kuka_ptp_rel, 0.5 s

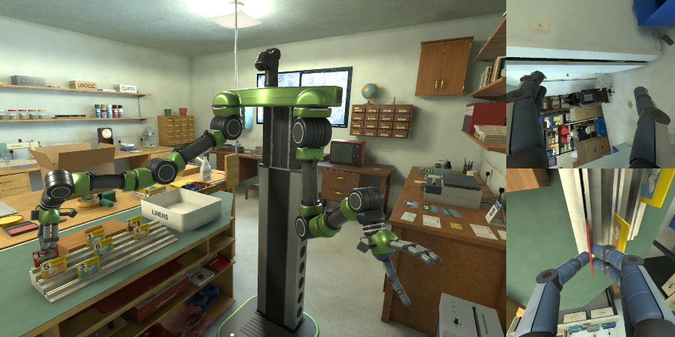R joints 11 58 39 -32 -79 -96, 806 -396 121, 22 9 -97, -4 100 9, 0, tips 0 -8 145, 12 7 146, -12 8 146. L joints 56 0 133 1 -101 -1, 369 637 196, 55 78 -31, -18 -25 -95, 126, tips 0 75 145, 12 -74 147, -12 -74 147. Torso joints 612. Base. Camera 1050 647 587, -79 -57 -22, -59 81 1

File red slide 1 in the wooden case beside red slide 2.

R: PTP_REL {A1 -0.13, A2 -0.10, A3 2.89, A4 0.21, A5 -2.44, A6 -1.39}
R: GRIP(0.6)
